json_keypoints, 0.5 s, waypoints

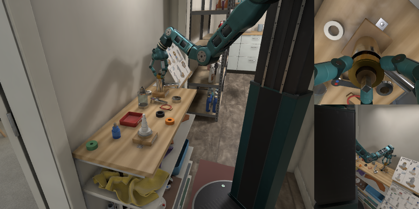R 233 -511 1035, 0 0 -100, -77 63 0, 42, tips 0 -29 152, 25 14 152, -26 15 152. Base. Camera 756 523 1381, -39 -82 -43, -90 44 -3
{"arm": {"points": [233.8, -510.9, 1155.0, 257.4, -530.8, 1034.9, 209.1, -491.3, 1035.1], "thumb": [0.0, -29.4, 152.1], "index": [24.9, 14.4, 152.3], "middle": [-26.3, 15.2, 152.1]}, "base": [0.0, 0.0, 0.000]}

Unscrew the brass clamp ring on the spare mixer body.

{"arm": {"points": [232.8, -511.0, 1158.1, 253.7, -499.9, 1038.1, 211.9, -521.9, 1038.1], "thumb": [0.0, -7.4, 142.7], "index": [-1.2, -0.7, 138.3], "middle": [1.0, -0.4, 137.6]}, "base": [0.1, 0.0, 0.000]}
